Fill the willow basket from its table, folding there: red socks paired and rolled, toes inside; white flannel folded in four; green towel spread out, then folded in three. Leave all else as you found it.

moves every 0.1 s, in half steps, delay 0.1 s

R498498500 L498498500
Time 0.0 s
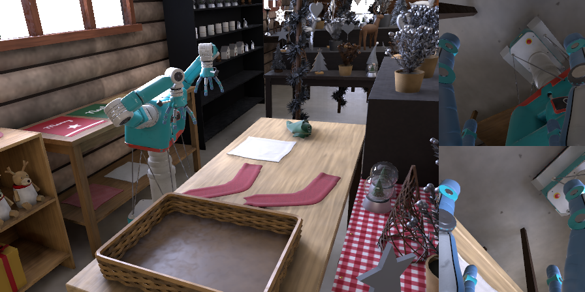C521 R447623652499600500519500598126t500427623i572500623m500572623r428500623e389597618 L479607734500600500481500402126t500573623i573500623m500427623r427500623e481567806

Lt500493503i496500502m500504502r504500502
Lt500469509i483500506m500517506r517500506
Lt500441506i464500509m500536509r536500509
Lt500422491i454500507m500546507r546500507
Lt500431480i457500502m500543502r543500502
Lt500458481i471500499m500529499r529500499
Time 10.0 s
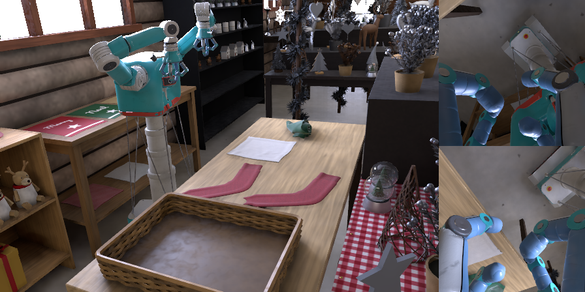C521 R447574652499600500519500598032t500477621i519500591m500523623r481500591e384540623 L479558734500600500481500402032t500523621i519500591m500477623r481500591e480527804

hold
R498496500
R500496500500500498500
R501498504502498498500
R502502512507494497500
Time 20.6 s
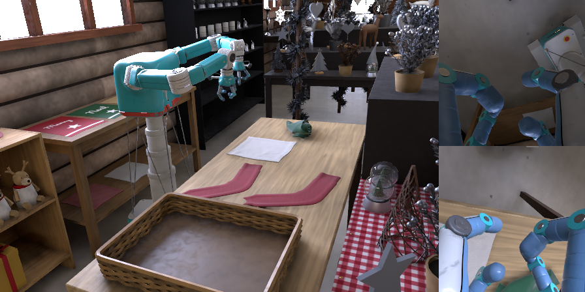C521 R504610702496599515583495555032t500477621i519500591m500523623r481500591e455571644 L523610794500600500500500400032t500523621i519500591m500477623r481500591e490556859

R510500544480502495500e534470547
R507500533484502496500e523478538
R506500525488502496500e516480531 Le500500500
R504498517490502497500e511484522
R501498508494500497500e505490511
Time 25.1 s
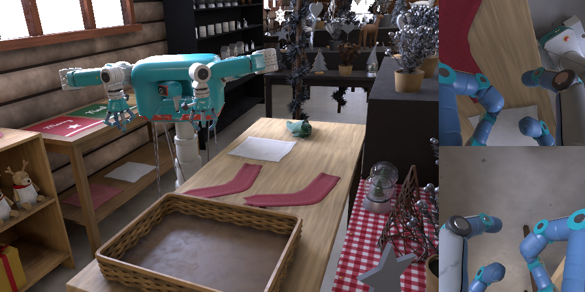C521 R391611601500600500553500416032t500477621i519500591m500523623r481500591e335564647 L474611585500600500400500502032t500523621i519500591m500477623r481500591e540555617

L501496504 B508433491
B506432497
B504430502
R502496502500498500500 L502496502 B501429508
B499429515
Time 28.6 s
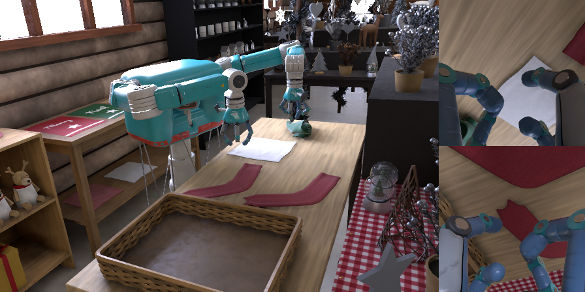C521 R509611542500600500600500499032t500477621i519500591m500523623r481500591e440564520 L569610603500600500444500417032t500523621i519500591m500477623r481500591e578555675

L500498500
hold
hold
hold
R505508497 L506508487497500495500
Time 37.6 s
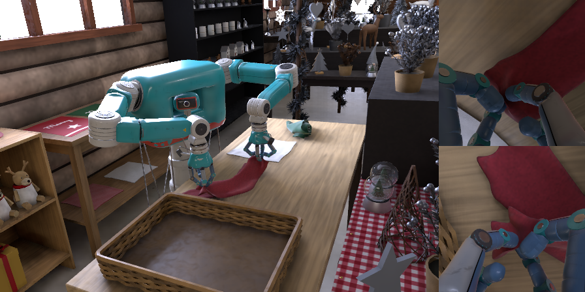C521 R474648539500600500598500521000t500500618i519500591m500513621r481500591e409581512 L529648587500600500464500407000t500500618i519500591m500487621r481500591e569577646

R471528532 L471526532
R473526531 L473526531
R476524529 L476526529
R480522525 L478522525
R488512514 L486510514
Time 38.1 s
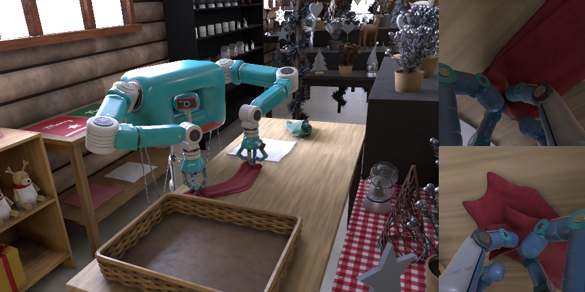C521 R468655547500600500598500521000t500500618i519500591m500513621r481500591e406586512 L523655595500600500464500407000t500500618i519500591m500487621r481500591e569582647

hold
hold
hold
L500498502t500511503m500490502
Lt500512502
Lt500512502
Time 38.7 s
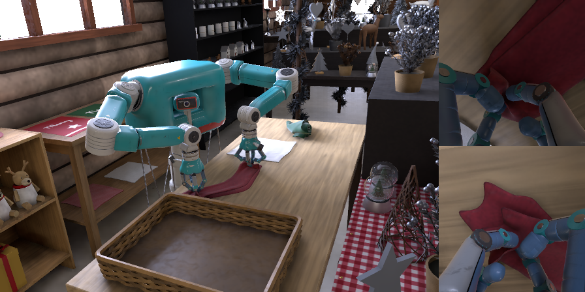C521 R467656547500600500598500521000t500500618i519500591m500513621r481500591e406587512 L522656595500600500464500407010t500506620i519500591m500483622r481500591e569582647

Lt500512501
Lt500512500
Lt500512500
Lt500510500
hold
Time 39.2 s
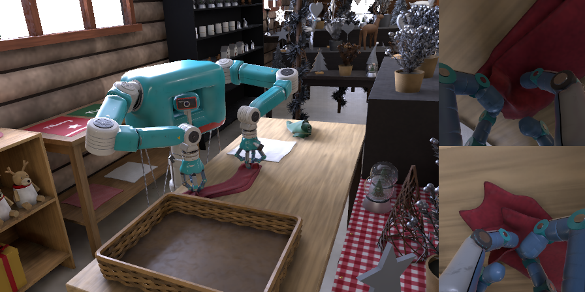C521 R467656547500600500598500521000t500500618i519500591m500513621r481500591e406587512 L522656595500600500464500407033t500524620i519500591m500477623r481500591e569582647

hold
Rt500488502m500509501
Lt500501500
Rt500488502m500510502
Rt500488501m500511502
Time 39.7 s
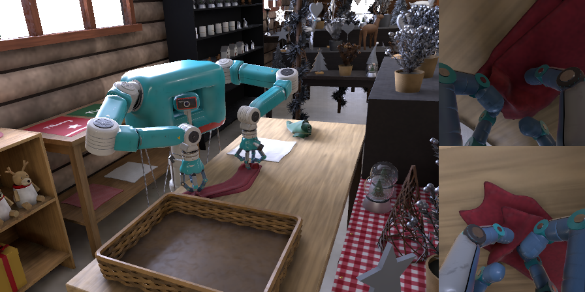C521 R467656547500600500598500521017t500490620i519500591m500520622r481500591e406587512 L522656595500600500464500407037t500527620i519500591m500477623r481500591e569582647

Rt500488500
Rt500487501
Rt500490501m500503500
hold
Rt500497500
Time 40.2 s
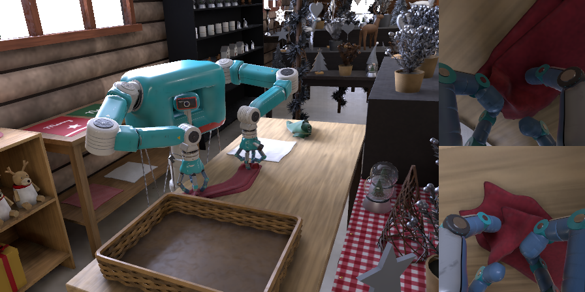C521 R467656547500600500598500521040t500474621i519500591m500528623r481500591e406587512 L522656595500600500464500407037t500527620i519500591m500477623r481500591e569582647

hold
Rt500499500
hold
R498496502 L500494500
R498484502 L500480500e500480498
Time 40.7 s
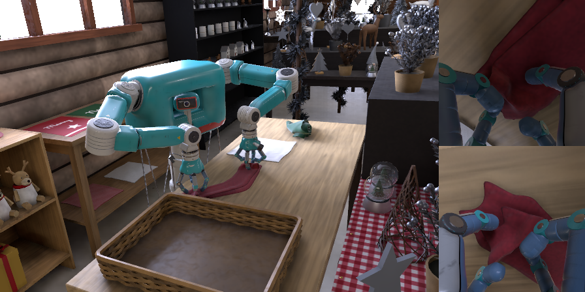C521 R467656547500600500598500521042t500473621i519500591m500528623r481500591e406587512 L522656595500600500464500407037t500527620i519500591m500477623r481500591e569582647

R500472500 L498460500e500470498
R500462500 L498440502
R498458502 L499428504
R498454502 L505416507
R496456501500500498500 L512412516
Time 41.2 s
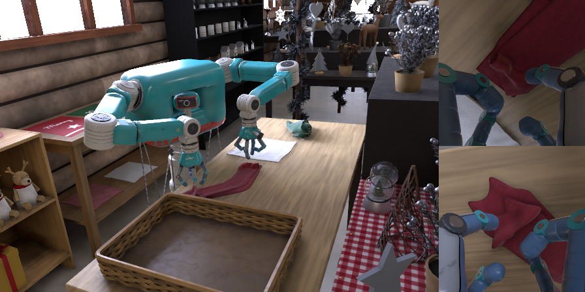C521 R467646547500600500598500521042t500473621i519500591m500528623r481500591e405581512 L523640595500600500464500407037t500527620i519500591m500477623r481500591e570571649

R492468501503500496500 L533432537
R492480501505500497500 L554460558
R492490499505500497500 L567478568
R490494499503500496500 L569486570
R488494500503500496500 L567488570
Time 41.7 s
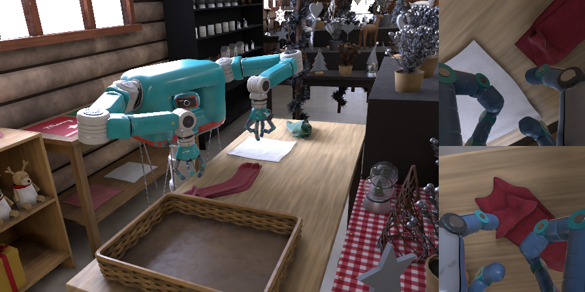C521 R465642547503600503598496521042t500473621i519500591m500528623r481500591e400578511 L538629610500600499464499407037t500527620i519500591m500477623r481500591e578564670

R488494500505500497500 L569488570
R490494499505500497500 L569488570
R490494499505500495500 L569488570e498482599
R488494498 L567488570e490478596
R488494500503500496500 L567488570
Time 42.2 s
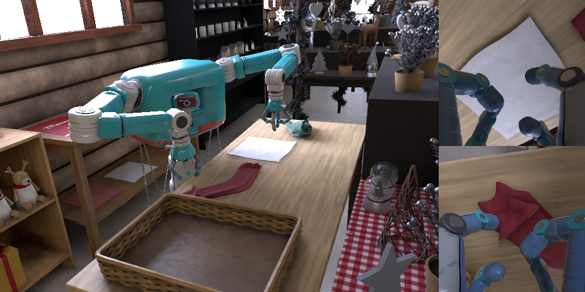C521 R463641547507600507597492521042t500473621i519500591m500528623r481500591e394576512 L557626629500600499464499407037t500527620i519500591m500477623r481500591e579559697

R490496501505500495500 L569488570
R490496499505500495500 L569488570
R490494499503500496500 L565488568
R490494499503500496500 L562488563
R492496499 L549490550
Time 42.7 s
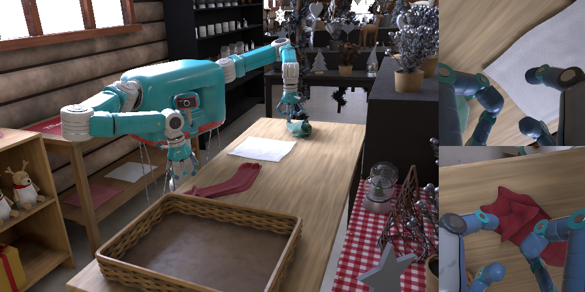C521 R460640546511599510597487521042t500473621i519500591m500528623r481500591e389575513 L575624647500600500464500407037t500527620i519500591m500477623r481500591e573556719

R494496499502500498500 L533494535
L518496517
hold
hold
hold
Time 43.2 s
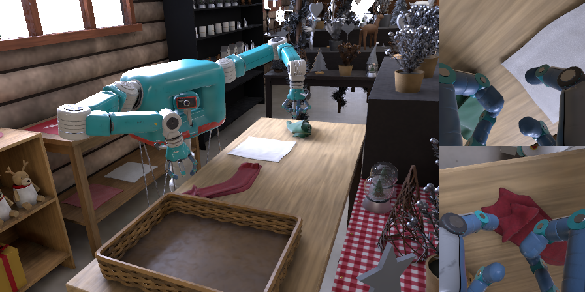C521 R460640546512599511597486520042t500473621i519500591m500528623r481500591e387574513 L580623652500600500464500407037t500527620i519500591m500477623r481500591e571555723

R500514502498498500500 L498496502
R500532502496498499500
R500544500494500499500
R500550500494500499500
R500552502494500499500
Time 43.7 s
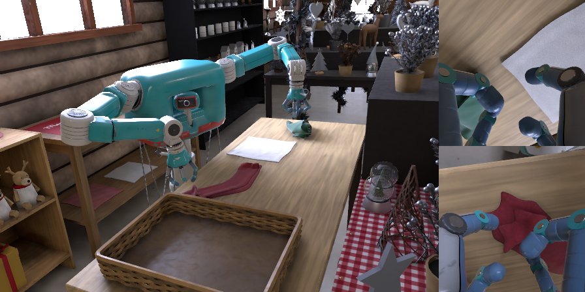C521 R460649546512599508597487522042t500473621i519500591m500528623r481500591e389580513 L580623652500600500464500407037t500527620i519500591m500477623r481500591e570555723

R500552502492500499500
R500544500
R500534500496498499500
R498520500
Rt500500499
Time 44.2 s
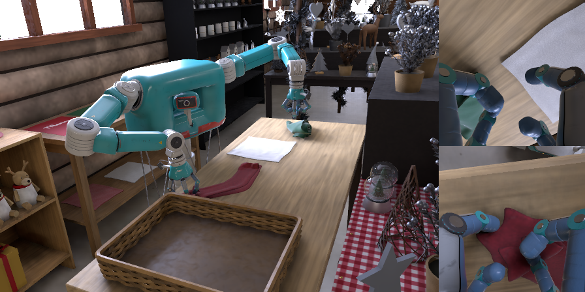C521 R460659546512599503596487523040t500475619i519500591m500528623r481500591e390587513 L580623652500600500464500407037t500527620i519500591m500477623r481500591e570555723

Rt500501498
Rt500503497
Rt500502499m500495501
Rt500508501m500493502
Rt500511503m500490499
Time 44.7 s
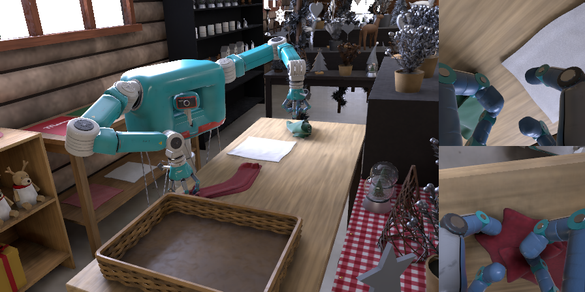C521 R460659546514599503596486523035t500478617i519500591m500526622r481500591e390587513 L580623652500600500464500407037t500527620i519500591m500477623r481500591e571555723

Rt500516498m500489498
Rt500518495m500488497
Rt500519492m500489498
Rt500517492m500490498
Rt500513493m500490498
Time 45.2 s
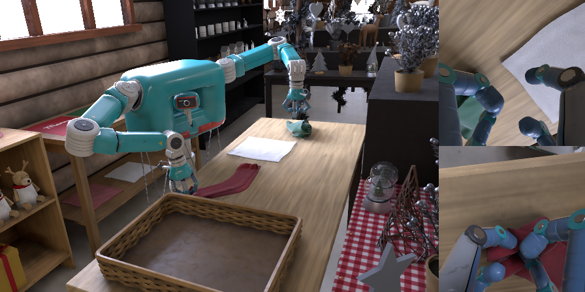C521 R460659546514599503596486523001t500501613i519500591m500516620r481500591e390587514 L580623652500600500464500407037t500527620i519500591m500477623r481500591e571555723

Rt500510495m500490497
Rt500508495
Rt500507496
hold
Rt500506496
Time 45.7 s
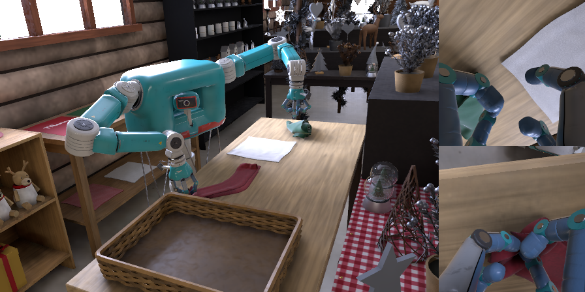C521 R460659546514599503596486523000t500503615i519500591m500517621r481500591e390587514 L580623652500600500464500407037t500527620i519500591m500477623r481500591e570555723

hold
R498496502
R498476502500500500500
R504458503500500502500 L500498500
R514446504497500508500m500488495
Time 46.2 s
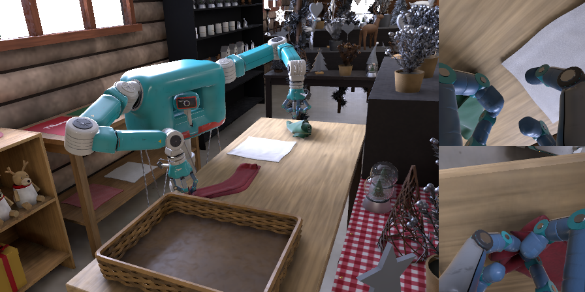C521 R460655546513599503596487523000t500504615i519500591m500517622r481500591e390584513 L580623652500600500464500407037t500527620i519500591m500477623r481500591e571555723

R523454507496500516500t500506496e556480490 L500498500
R531466509495502521500
R535476509494502525500m500488495
R533482509494500525500
R531490510494500525500
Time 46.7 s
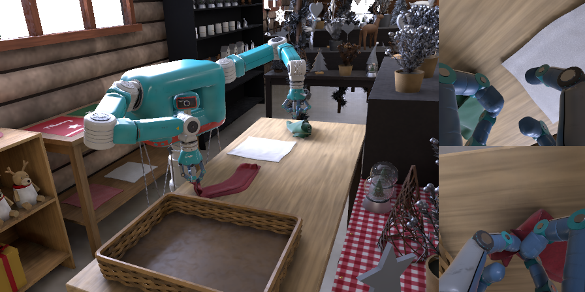C521 R468646548493600498597507523000t500504615i519500591m500517622r481500591e410582512 L580623652500600500464500407037t500527620i519500591m500477623r481500591e571555723

R527498510494500527500m500487494
R527504508492500527500
R525508508492500525500
R521512507495500523500
R518516505495500521500
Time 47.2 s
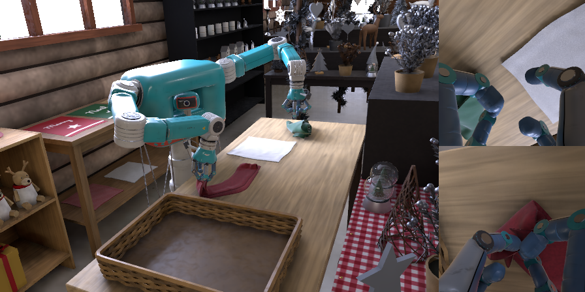C521 R475648550469595493592532522000t500504616i519500591m500517622r481500591e430584516 L580623652500600500464500407037t500527620i519500591m500477623r481500591e571555723

R514518504495500520500
R510518503496500516500m500487494e538502518
R506514503497500510500e527496512
hold
hold
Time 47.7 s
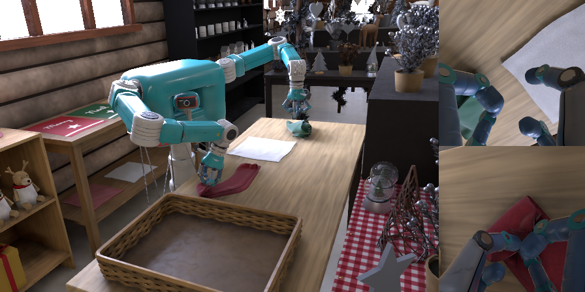C521 R477653550457590490587544521000t500504616i519500591m500516622r481500591e439585520 L580623652500600500464500407037t500527620i519500591m500477623r481500591e571555723

hold
Rt500492505m500507501
Rt500488503m500509501
hold
Rt500488502m500509501
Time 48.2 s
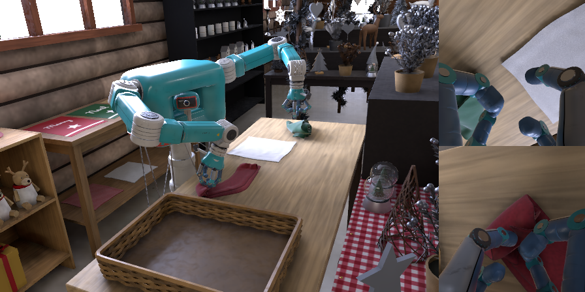C521 R477653550458590490588544521015t500494619i519500591m500523623r481500591e439585520 L580623652500600500464500407037t500527620i519500591m500477623r481500591e571555723

Rt500488501
Rt500488501
Rt500488500
Rt500489500
hold
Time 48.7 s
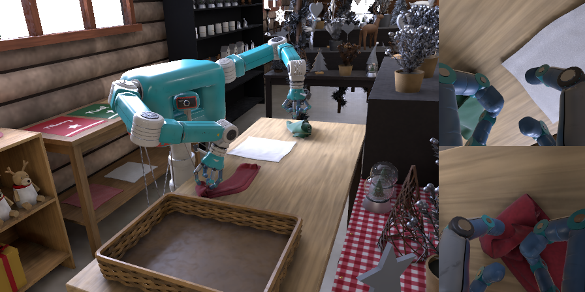C521 R477653550458590490588544521039t500476620i519500591m500528624r481500591e439585520 L580623652500600500464500407037t500527620i519500591m500477623r481500591e571555723

hold
R504494503501500494500t500498501
R508490503504500488500
R508488503504500486500
R508486503504500486500
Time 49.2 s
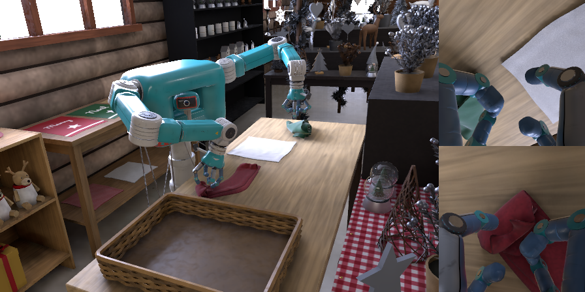C521 R478651551464593492590537521042t500472621i519500591m500528624r481500591e437585519 L580623652500600500464500407037t500527620i519500591m500477623r481500591e571555723

R510486503504500484500
R510486503503500482500
R506480503505500479500
R504472503506500475500
R500468500506498471500
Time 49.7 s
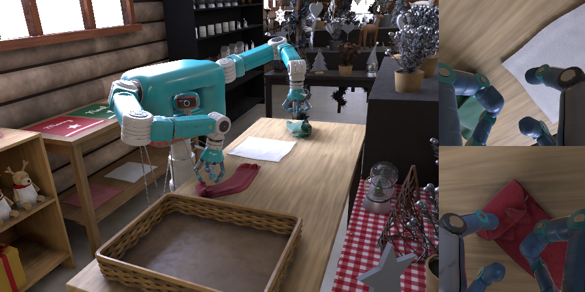C521 R481647551482598495596519522043t500472621i519500591m500528624r481500591e430582516 L580623652500600500464500407037t500527620i519500591m500477623r481500591e571555723

R494466499509498469500
R471470494508500471500
R447474488506500475500
R445482488505500482500
R457490492503500490500
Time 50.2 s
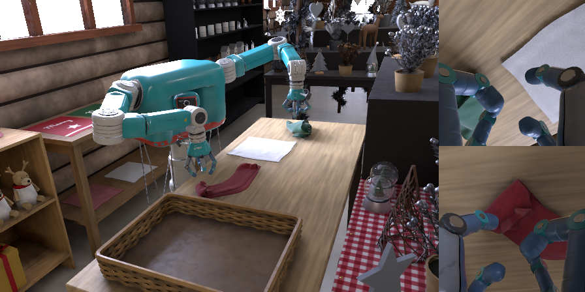C521 R473640549507600501597493523043t500472621i519500591m500528624r481500591e408578511 L580623652500600500464500407037t500527620i519500591m500477623r481500591e571555723

R476494497
R492496499
R498498500500500500500
hold
R500500502
R502514500500500498500
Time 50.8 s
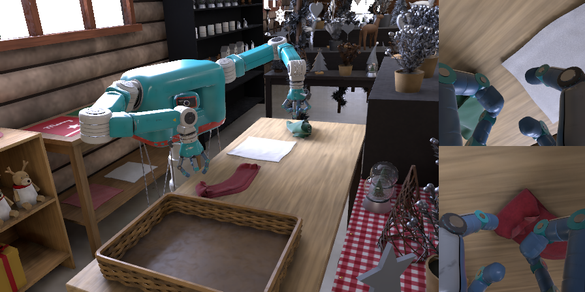C521 R470640549508600502597491523043t500472621i519500591m500528624r481500591e404577511 L580623652500600500464500407037t500527620i519500591m500477623r481500591e571555723

R502532500
R502544500501500496500
R504550499501500494500
R504552499
R502552500501500496500
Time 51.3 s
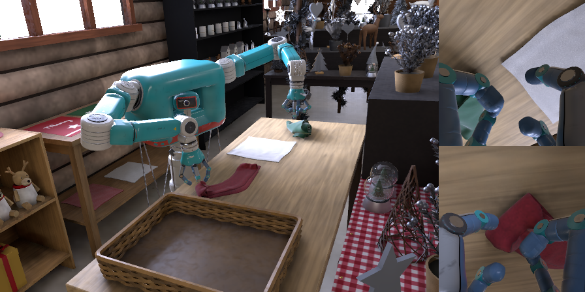C521 R471651548511599503597488523043t500472621i519500591m500528624r481500591e403585512 L580623652500600500464500407037t500527620i519500591m500477623r481500591e571555723

R502546500501500496500
R502534500501500496500
R502518500e502504500
Rt500501499e504502501
Rt500503497
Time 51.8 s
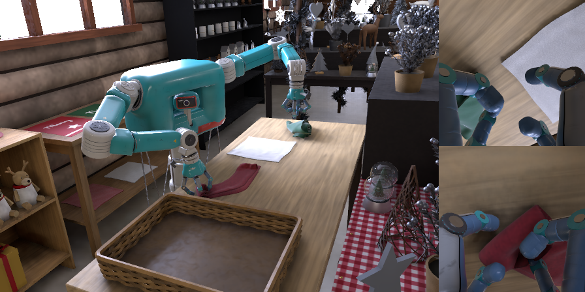C521 R472658548515599503596485523040t500474620i519500591m500527622r481500591e403588513 L580623652500600500464500407037t500527620i519500591m500477623r481500591e571555723

Rt500503497m500501501
Rt500504497m500493501
Rt500509504
Rt500510504m500490499
Rt500515498m500489498
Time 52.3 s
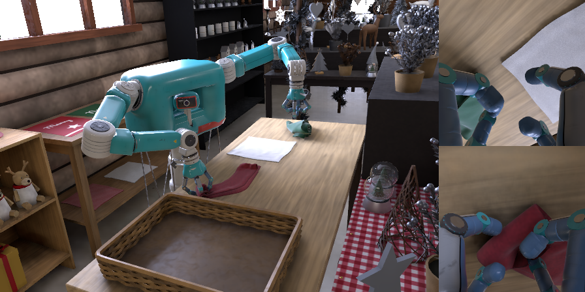C521 R473659549516599503596484523030t500480619i519500591m500524622r481500591e403589513 L580623652500600500464500407037t500527620i519500591m500477623r481500591e571555723

Rt500520492m500489498
Rt500521490m500490498
Rt500518490m500490498
Rt500513492m500490498
Rt500509495
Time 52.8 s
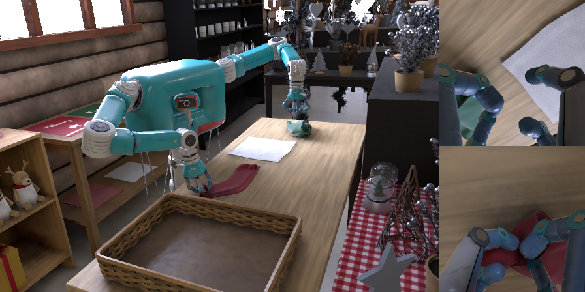C521 R473659549516599503596484523003t500503613i519500591m500520621r481500591e403589513 L580623652500600500464500407037t500527620i519500591m500477623r481500591e571555723

hold
Rt500504498
Rt500503498
R494510499
R494508499t500503498
R498492500
R502470502
R514450504499500504500m500488496
